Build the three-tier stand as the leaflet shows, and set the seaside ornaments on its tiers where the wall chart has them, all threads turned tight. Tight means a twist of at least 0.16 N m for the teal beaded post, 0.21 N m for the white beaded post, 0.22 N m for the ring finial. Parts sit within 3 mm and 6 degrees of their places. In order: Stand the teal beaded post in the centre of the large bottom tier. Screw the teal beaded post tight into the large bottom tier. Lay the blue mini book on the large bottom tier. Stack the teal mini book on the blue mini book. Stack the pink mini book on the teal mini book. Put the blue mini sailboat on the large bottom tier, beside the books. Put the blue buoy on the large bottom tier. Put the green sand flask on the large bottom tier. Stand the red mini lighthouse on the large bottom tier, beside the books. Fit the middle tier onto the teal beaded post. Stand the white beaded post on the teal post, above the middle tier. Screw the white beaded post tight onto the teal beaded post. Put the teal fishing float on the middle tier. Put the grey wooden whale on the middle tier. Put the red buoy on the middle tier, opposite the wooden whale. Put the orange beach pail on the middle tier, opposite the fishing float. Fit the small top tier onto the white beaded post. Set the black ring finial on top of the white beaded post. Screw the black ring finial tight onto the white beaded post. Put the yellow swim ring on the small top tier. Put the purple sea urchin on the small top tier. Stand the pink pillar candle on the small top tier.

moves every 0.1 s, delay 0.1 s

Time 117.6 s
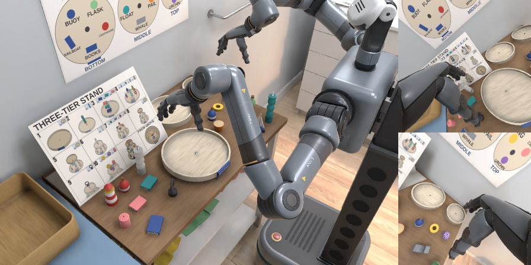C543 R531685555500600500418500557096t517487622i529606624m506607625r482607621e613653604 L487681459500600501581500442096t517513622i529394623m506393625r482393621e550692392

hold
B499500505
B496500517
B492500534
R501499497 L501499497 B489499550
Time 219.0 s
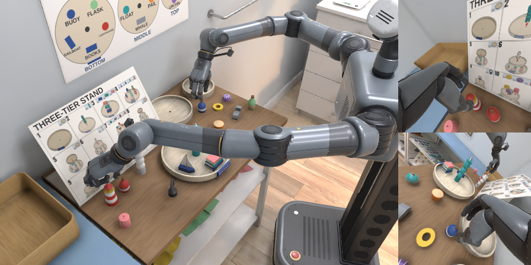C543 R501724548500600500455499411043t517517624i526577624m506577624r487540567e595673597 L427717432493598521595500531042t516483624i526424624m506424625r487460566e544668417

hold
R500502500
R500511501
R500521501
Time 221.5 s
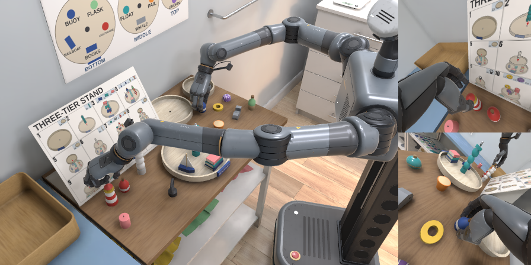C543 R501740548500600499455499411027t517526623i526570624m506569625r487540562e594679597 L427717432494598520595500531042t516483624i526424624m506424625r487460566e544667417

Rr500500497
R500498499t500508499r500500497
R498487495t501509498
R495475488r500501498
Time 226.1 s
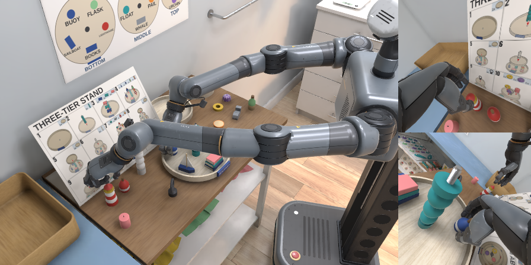C543 R475730482500600500455499411039t516519624i526575624m506575625r487541567e565677541 L427717432494598520595500531042t516483624i526424624m506424625r487460566e544667417

R505460503500499500500e499479513
R512457511500497500500
R521458519500496499500
R529464526500495499500
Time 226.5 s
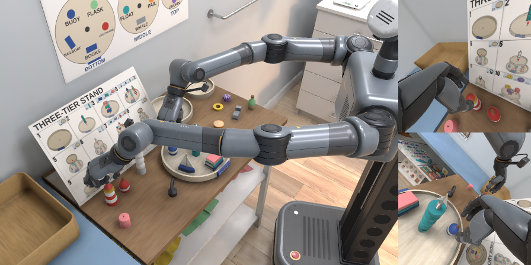C543 R480712486499600500458500409039t516519624i526575624m506575625r487541567e566668552 L427717431494598520595500531042t516483624i526424624m506424625r487460566e544667417

R533470530500494500500
R537482533500493499500e519493549
R540493535500492499500e523496548
R541505536500492499500
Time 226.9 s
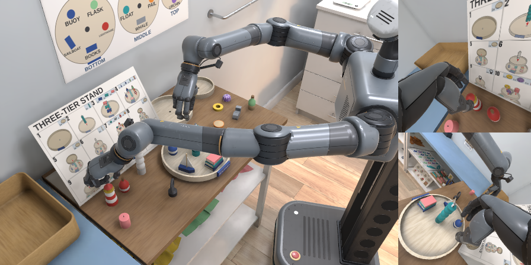C543 R493703498499600500466500406039t516519624i526575624m506575625r487541567e575665574 L427717432494598520595500531042t516483624i526424624m506424625r487460566e544667418

R540511536500492498500
R540514536500492498500
R540514535500492499500
R540514535500492499500e535502532
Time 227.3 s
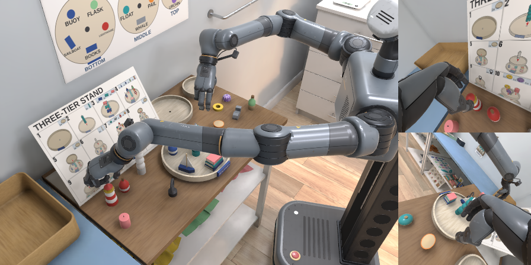C543 R513708516499600500479500402039t516519624i526575624m506575625r487541567e588668592 L427717432494598520595500531042t516483624i526424624m506424625r487460566e544667418

R540514535500492499500
R539514535500492499500
R539514536500492499500
R540514536500493499500
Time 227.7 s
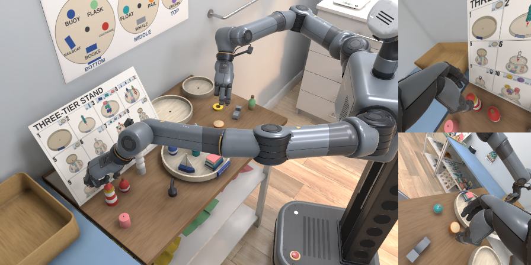C543 R528714530498600500489500401039t516519624i526575624m506575625r487541567e605668603 L427717432494598520595500531042t516483624i526424624m506424625r487460566e544667418

R540514535500493499500
R540514535500492499500e540491513
R539514534500492499500e538487509
R533512530500493499500
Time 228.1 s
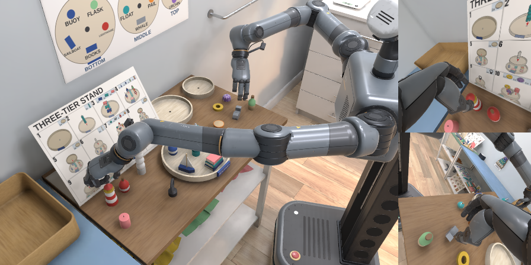C543 R545719545498600500500500400039t516519624i526575624m506575625r487541567e623664610 L427717432494598520595500531042t516483624i526424624m506424625r487460566e544667418

R526509523500495499500
R514505513500497499500
hold
R500500501
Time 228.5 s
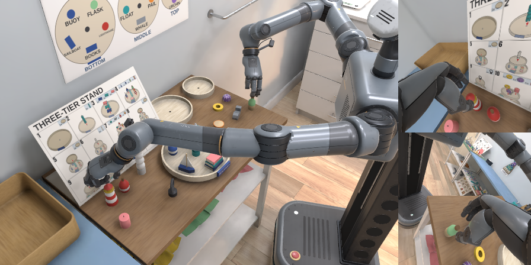C543 R554723553499600500506500400039t516519624i526575624m506575625r487541567e630662610 L427717432493598520595500531042t516483624i526424624m506424625r487460566e544667418

hold
R500502500
R500515500
R500528500
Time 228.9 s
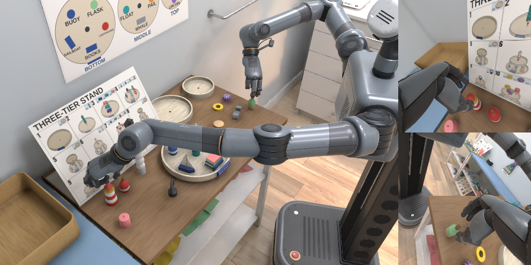C543 R554725553499600500506500400039t516519624i526575624m506575625r487541567e630663611 L427717432493598520595500531042t516483624i526424624m506424625r487460566e544667417

R500532500
R500529500
R500517500
R500505500
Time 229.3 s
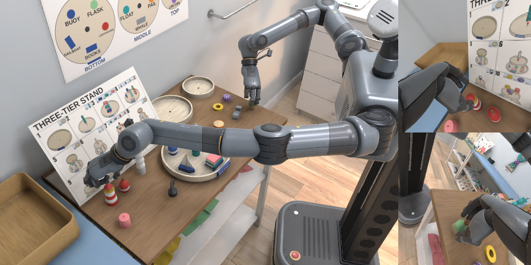C543 R554737553500600500506500400039t516519624i526575624m506575625r487541567e628667611 L427717432494598520595500531042t516483624i526424624m506424625r487460566e544667417

hold
Rt500503500i500498500m500497500
Rt500506500i500496500m500495500
Rm500495500
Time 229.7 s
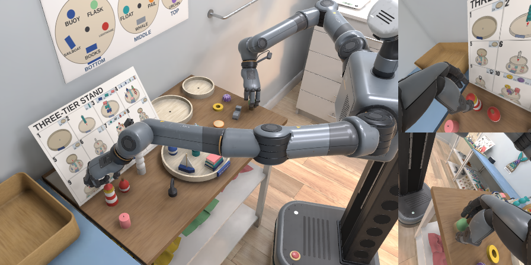C543 R554737553499600500506500400036t516521624i526573624m506573625r487541567e628667611 L427717432493598520595500531042t516483624i526424624m506424625r487460566e544667417

Rt500505500i500496500m500495500
Rt500505500i500496500m500495500
Ri500496500m500495500
Rt500499500i500496500m500500499
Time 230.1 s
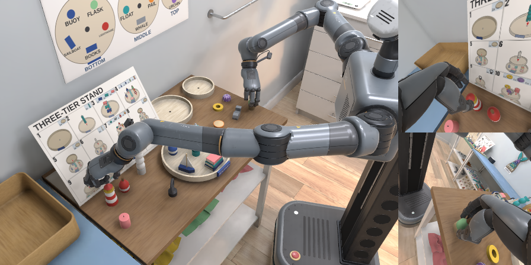C543 R554737553499600500506500400025t516526624i525569624m506568625r487541567e628667611 L427717432493598520595500531042t516483624i526424624m506424625r487460566e544667417

Rt501503499i500501500m500498499
Rt501508498i500499500m500497499r500500498
Rt501511497i500498499m500496499r500500497
Rt500507498
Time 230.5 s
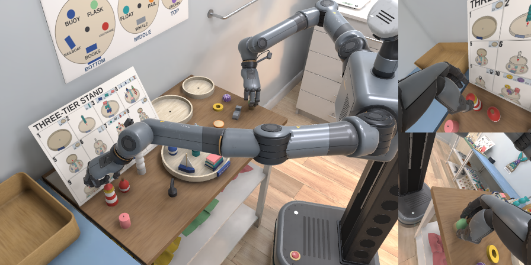C543 R554737553499600500506500400024t517527623i525569625m506567625r487541566e628667611 L427717432494598520595500531042t516483624i526424624m506424625r487460566e544667417

Rt500507499i500496499m500495499r500500497
Rr500500497
Rr500500497
Rt501508498r500500497
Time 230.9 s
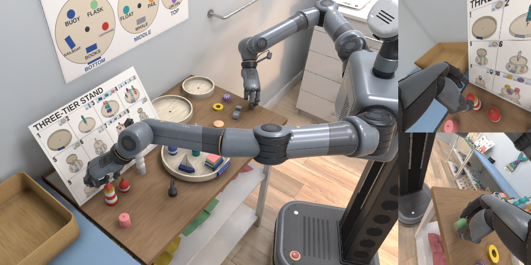C543 R554737553499600500506500400023t517527624i525568624m506567625r487541561e628667611 L427717432493598520595500531042t516483624i526424624m506424625r487460566e544667417

R500498500
R497485497t501509498r500501497
R492471493500501500500m500495498
R483468486500502500500r500501498
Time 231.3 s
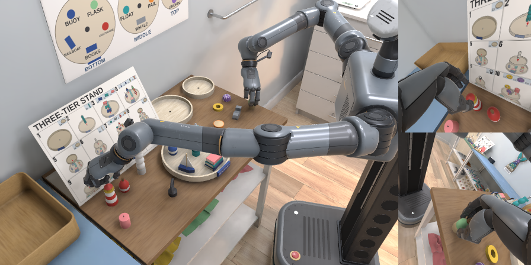C543 R552730552499600500505500400023t517528624i525568624m506567625r487541558e627666611 L427717432493598520595500531042t516483624i526424624m506424625r487460566e544667417

R474472478500503500500r500501499
R466483472500504500500t500509498r500501499e465505492
R462493470500505500500
R461497469500505500500i500496499
